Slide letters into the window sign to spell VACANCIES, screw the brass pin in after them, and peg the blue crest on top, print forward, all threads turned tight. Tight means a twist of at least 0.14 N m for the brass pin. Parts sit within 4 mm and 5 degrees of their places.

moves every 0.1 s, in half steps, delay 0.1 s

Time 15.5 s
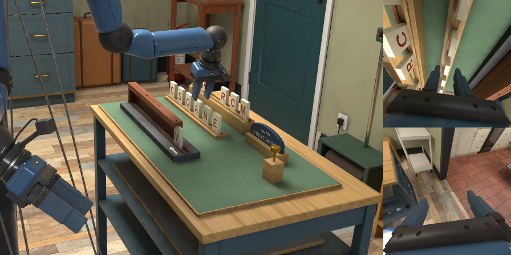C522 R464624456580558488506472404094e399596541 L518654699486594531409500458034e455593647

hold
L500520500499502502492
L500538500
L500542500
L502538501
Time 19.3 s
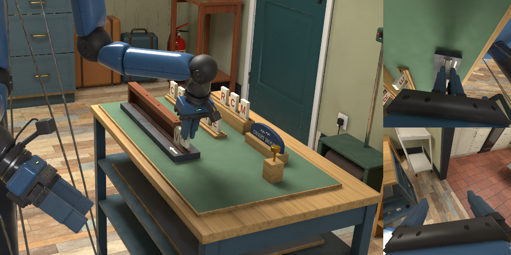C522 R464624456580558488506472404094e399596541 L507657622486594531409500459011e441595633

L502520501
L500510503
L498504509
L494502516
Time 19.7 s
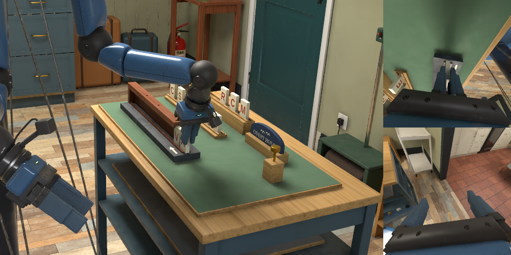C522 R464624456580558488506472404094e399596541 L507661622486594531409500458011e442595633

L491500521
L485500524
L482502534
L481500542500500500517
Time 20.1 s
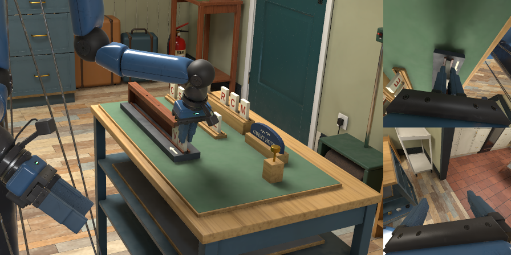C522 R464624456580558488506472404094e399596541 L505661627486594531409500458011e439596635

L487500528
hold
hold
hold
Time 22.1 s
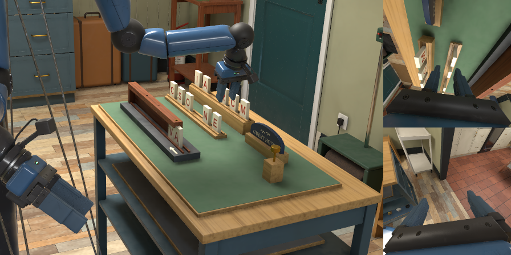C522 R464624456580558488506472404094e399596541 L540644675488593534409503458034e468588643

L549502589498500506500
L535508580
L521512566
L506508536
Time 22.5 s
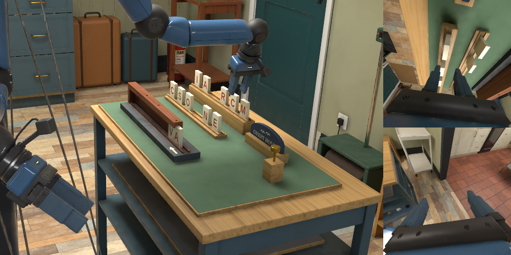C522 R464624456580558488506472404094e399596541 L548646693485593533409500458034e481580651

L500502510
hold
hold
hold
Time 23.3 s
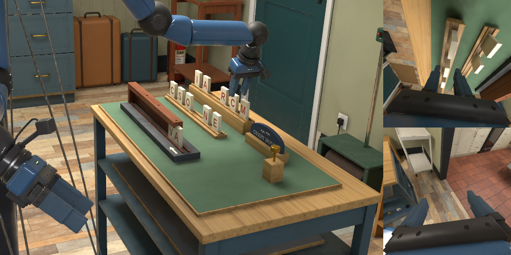C522 R464624456580558488506472404094e399596541 L548650694485593533409500458034e482580652

L500538500
L501522498
hold
L500500500
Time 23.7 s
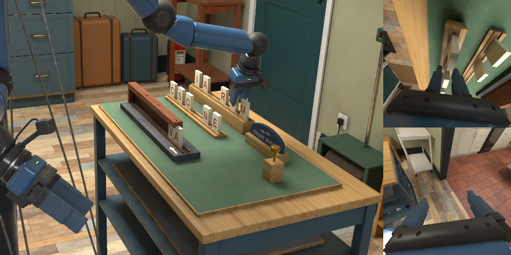C522 R464624456580558488506472404094e399596541 L549655694484593534409500458026e484578652

L497500500500502500474
hold
L500500500
hold
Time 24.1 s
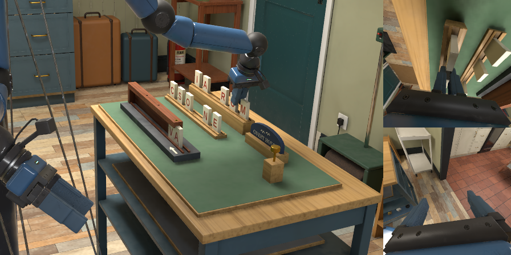C522 R464624456580558488506472404094e399596541 L548656694485593534409500459011e484578652

hold
hold
L500466497
L496434489
L475434467
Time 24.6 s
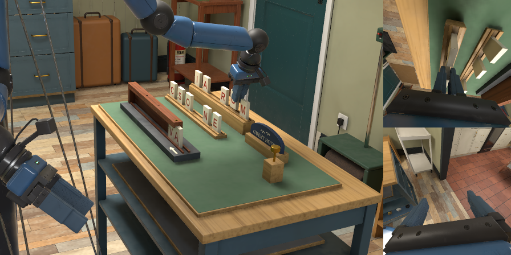C522 R464624456580558488506472404094e399596541 L548648693485593534409500459011e481580651

L452450442
L444472423
L446492412499498502500
L452502404
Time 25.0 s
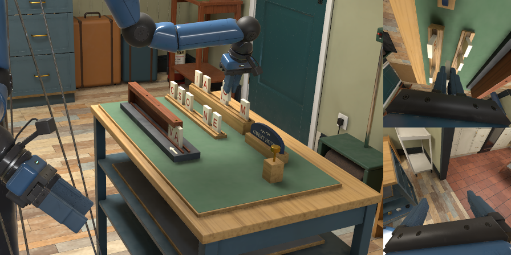C522 R464624456580558488506472404094e399596541 L539641680485593534409501459011e471587645

L460504400
L464506398
L464510398
L464516398
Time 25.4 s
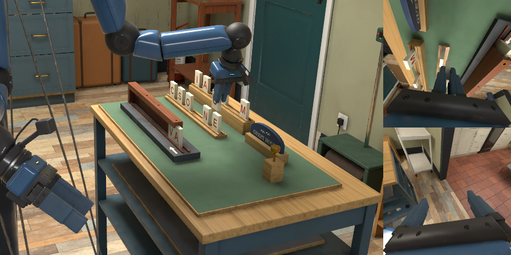C522 R464624456580558488506472404094e399596541 L529643655485593534409500458011e458592637

L465522401
L462526404
L458528406
L445528416
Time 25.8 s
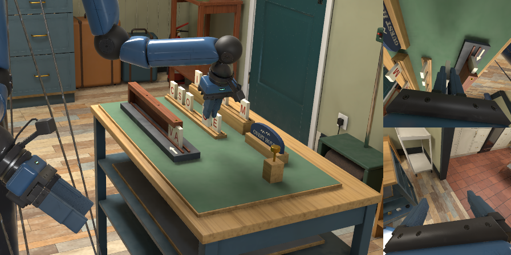C522 R464624456580558488506472404094e399596541 L521648633485593534409500458011e452594632

L432530431
L440536453
L456538474
L475524490
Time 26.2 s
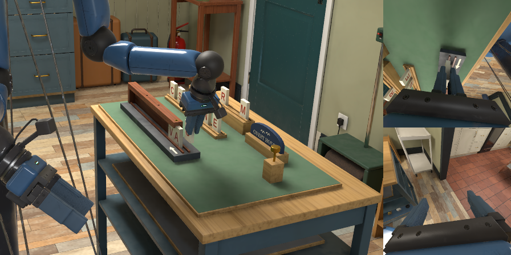C522 R464624456580558488506472404094e399596541 L508655622485593534409500458011e444595633

hold
hold
L503500500
hold
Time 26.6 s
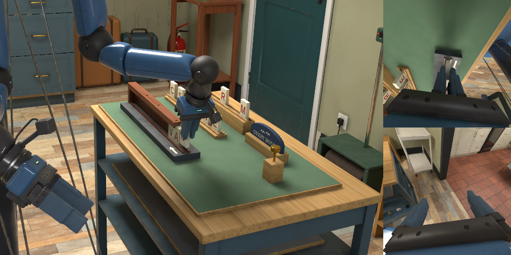C522 R464624456580558488506472404094e399596541 L507657622484593533409500458011e443595633

L500502500
L500514500
L500524500
L500520500
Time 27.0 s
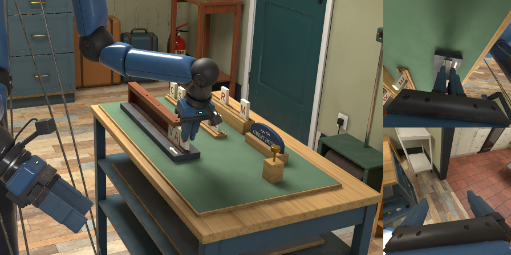C522 R464624456580558488506472404094e399596541 L507660622484593533409500458011e443595633

L499510502
L497504510
L494502516
L489502520
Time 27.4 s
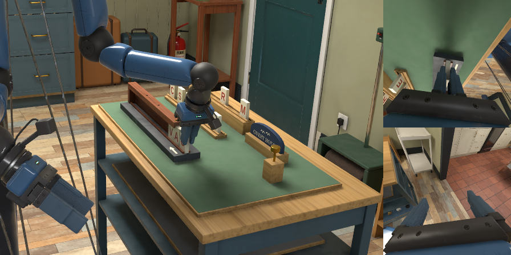C522 R464624456580558488506472404094e399596541 L507661624484593533409499458011e442595633

L485502524
L481502536
L481500542500500500517
L489500530
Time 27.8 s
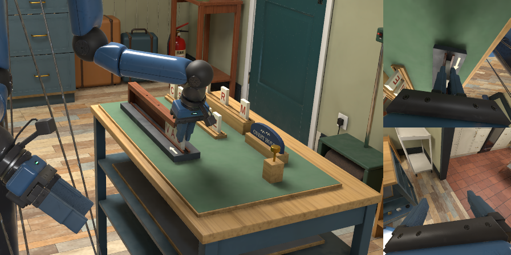C522 R464624456580558488506472404094e399596541 L503661631485593533409500458011e437596636

L497500510
hold
hold
hold
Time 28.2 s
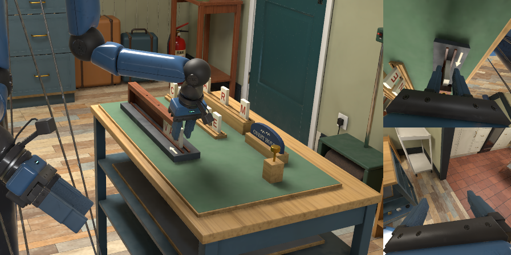C522 R464624456580558488506472404094e399596541 L503661632485593533409500458028e436596636

hold
hold
L507466495501500498503
L517434496501500496506
L540434520505500488500
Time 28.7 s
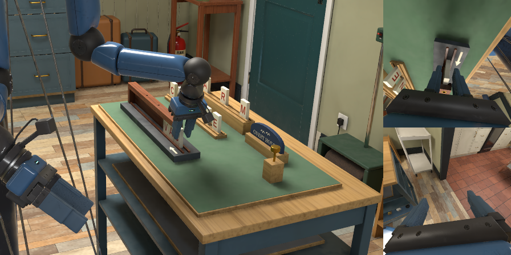C522 R464624456580558488506472404094e399596541 L504656632486593533409501458028e436596636

L561448552508500484500
L557466578507500488500
L543480595505500494500
L529490604501500498500
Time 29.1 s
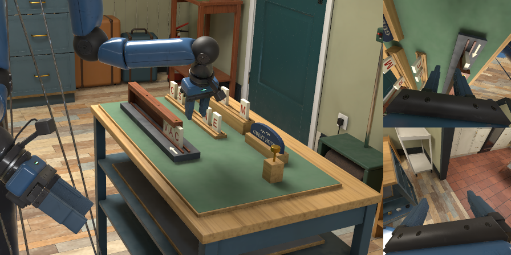C522 R464624456580558488506472404094e399596541 L515646645494593537410511459034e440595636

L519494606
L513496607500500503500
L513496607501500506500
L513496607501500506500
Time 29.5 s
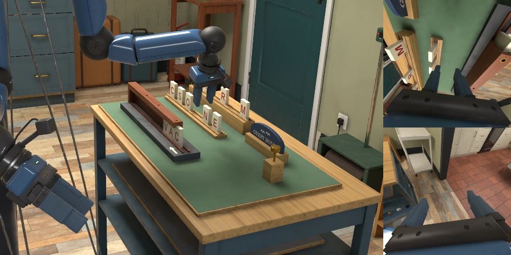C522 R464624456580558488506472404094e399596541 L519645668493593537410510458034e446595639

L515498608499500504500
L515498608499500504500
L513496607499500504500
L513496607499500504500
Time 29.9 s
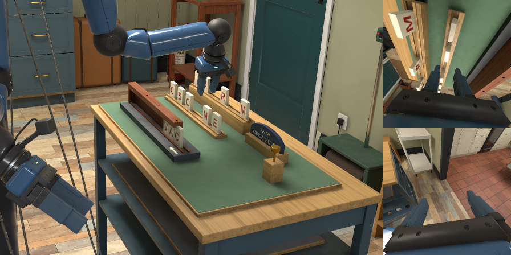C522 R464624456580558488506472404094e399596541 L523644692489593536409506458034e455593646

L513496607499500504500
L513496607499500504500
L513496607499502504500
L512500605500502503500
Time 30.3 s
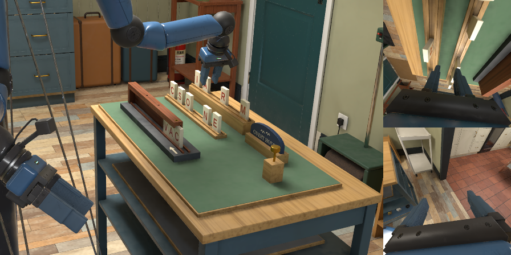C522 R464624456580558488506472404094e399596541 L526644716486593534409502458034e466587657

L509506603500500503500
L503510591
L498510571
L497506539
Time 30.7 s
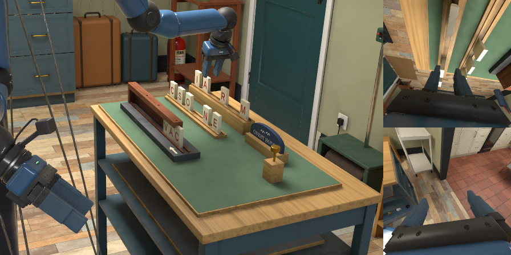C522 R464624456580558488506472404094e399596541 L527645737484593534409500458034e474579670

L500502510
hold
hold
hold
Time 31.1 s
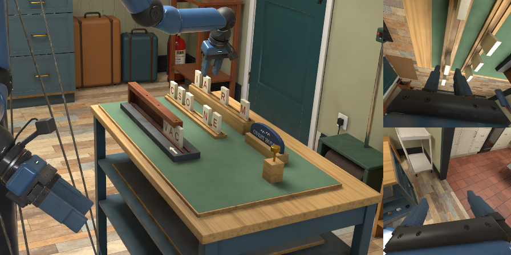C522 R464624456580558488506472404094e399596541 L527646740484593534409500458034e475578671

hold
L500520500500500500492
L500538500
L500544500
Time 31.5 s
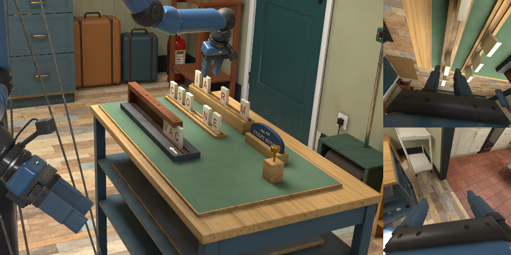C522 R464624456580558488506472404094e399596541 L527649740484593534409500458034e476577672

L500538500
L500522500
hold
hold
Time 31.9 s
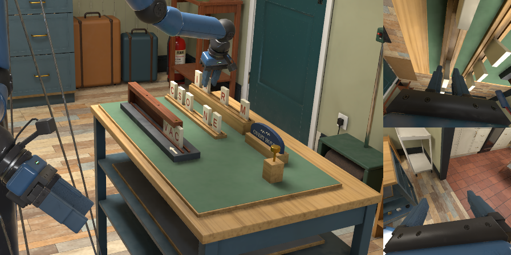C522 R464624456580558488506472404094e399596541 L527656740484593534409500458026e477576673

L498498499500500500474
hold
L500500500
hold
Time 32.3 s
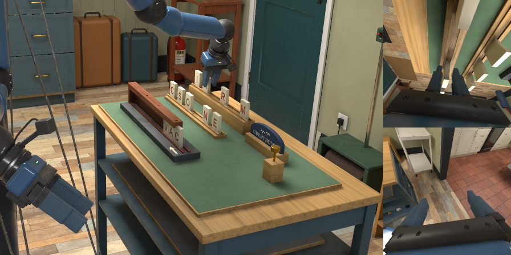C522 R464624456580558488506472404094e399596541 L527656740484593534409500458017e477576673

hold
hold
hold
hold
L500468497
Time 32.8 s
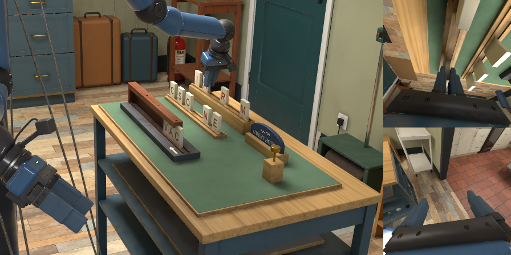C522 R464624456580558488506472404094e399596541 L527656740484593534409500458011e477576673

L496436492
L477434471
L458448447
L454472424
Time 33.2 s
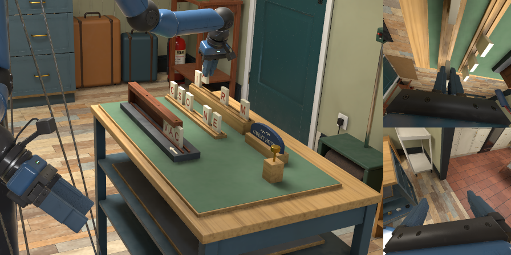C522 R464624456580558488506472404094e399596541 L523643734485593535409501458011e468584665

L464492408
L480500401
L493502398499500502500
L500502399
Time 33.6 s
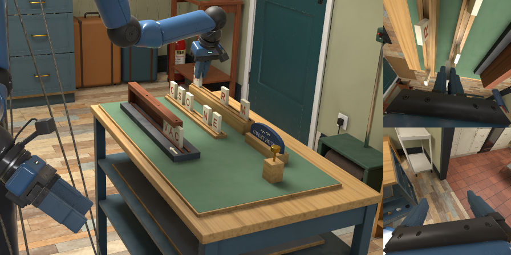C522 R464624456580558488506472404094e399596541 L518641713485592535409500459011e458591652

L501502398
L501502398
L501502398
L503504396
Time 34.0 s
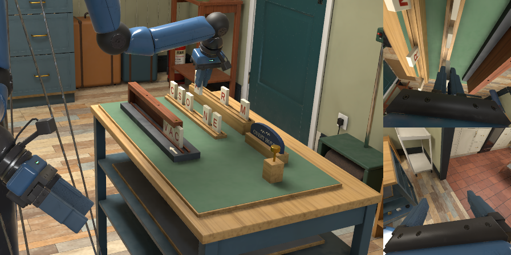C522 R464624456580558488506472404094e399596541 L518642690484592535409500459011e452593644

L503506396
L503508399
L503512399
L503514399
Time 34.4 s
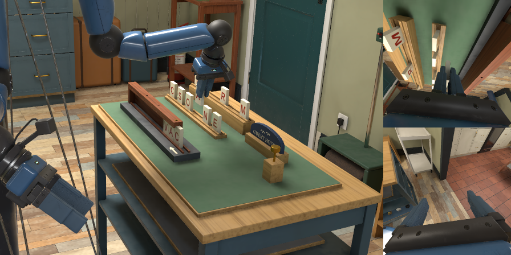C522 R464624456580558488506472404094e399596541 L519643667484592535409500458011e449594639

L503516399
L503516396
L501516398
L497516399
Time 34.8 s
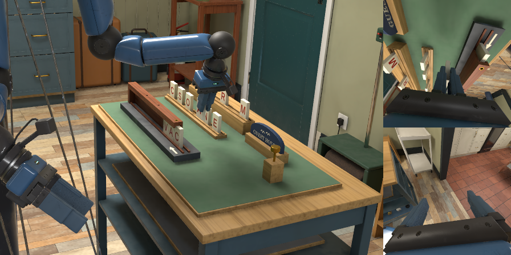C522 R464624456580558488506472404094e399596541 L519647645484592535409500459011e449594635

L490518401
L469522412
L449526427
L448532452
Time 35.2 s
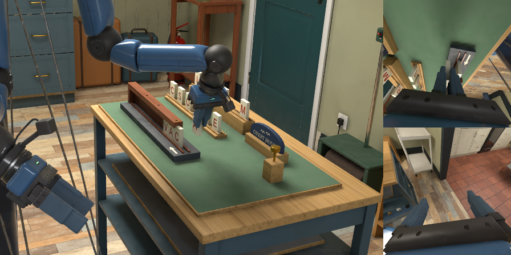C522 R464624456580558488506472404094e399596541 L513652625484592535409500459011e447595632

L461536475
L479524491
L494510498
hold
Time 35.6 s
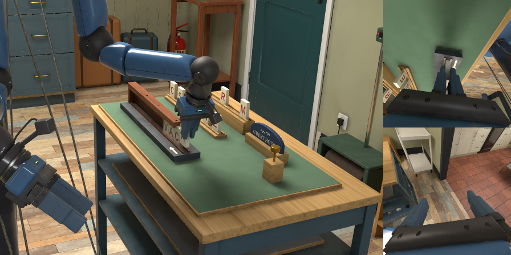C522 R464624456580558488506472404094e399596541 L507657622484593534409500458011e443595633

hold
L501512498
L501522498
L500518500
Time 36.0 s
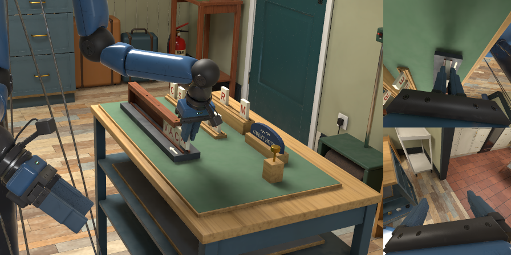C522 R464624456580558488506472404094e399596541 L507659622484592534409500458011e443595632

L497510503
L497506510
L496504515
L490500518
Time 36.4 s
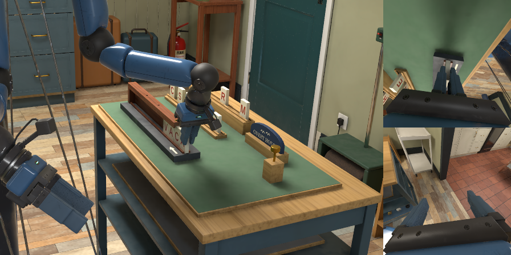C522 R464624456580558488506472404094e399596541 L507661624484593534409500458011e443595633

L485500524
L481502536
L481500542500500500517
L489500530
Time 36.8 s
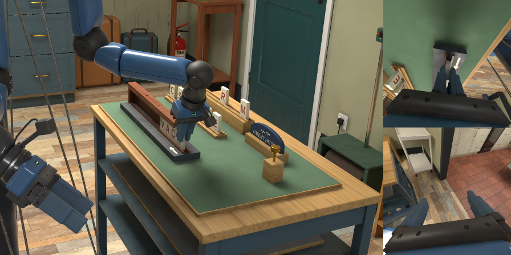C522 R464624456580558488506472404094e399596541 L503661631484593534409500458011e437596635

hold
hold
hold
hold
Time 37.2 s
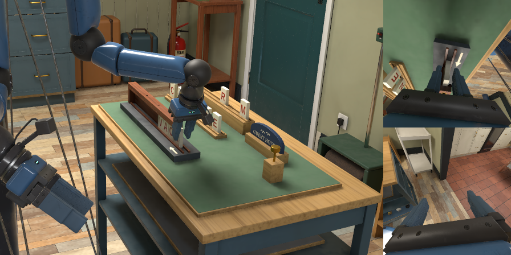C522 R464624456580558488506472404094e399596541 L503661632484593534409500458028e437596636

hold
hold
L504468495501500498500
L515440494503500497506
L537438515505500491500
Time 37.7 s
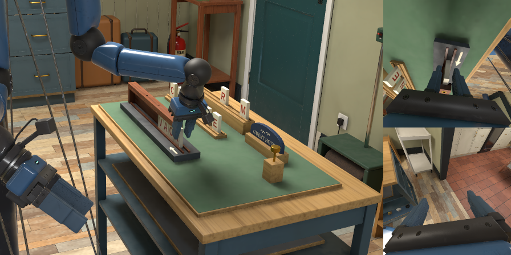C522 R464624456580558488506472404094e399596541 L504657632485593535409501458028e437596635

L555446540506500487500
L558466565505500488500
L551486583501500493500
L540496590498500499500
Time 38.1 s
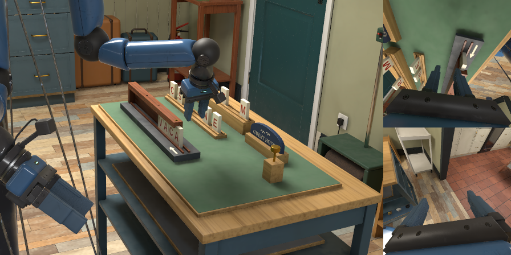C522 R464624456580558488506472404094e399596541 L513647640492592537409509459034e440595635

L530502592496500505500
L526506594495500506500
L525506593494500508500
L522514593494502508500
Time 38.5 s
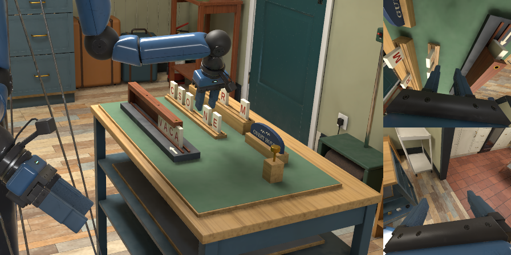C522 R464624456580558488506472404094e399596541 L522648663489594534409505458034e450594639

L519522591495502506500
L513528575
L506528556
L501518530500500500500
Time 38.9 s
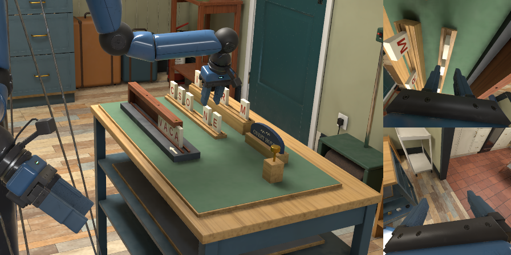C522 R464624456580558488506472404094e399596541 L525653681486594531409500458034e457592644

L501504508
hold
L498500499
hold
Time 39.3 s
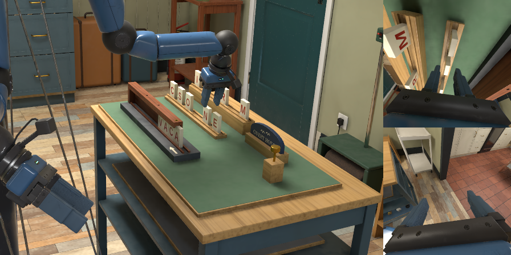C522 R464624456580558488506472404094e399596541 L526654684486594531409500458034e457592644

hold
L500520500500500500492
L500540500
L500544500
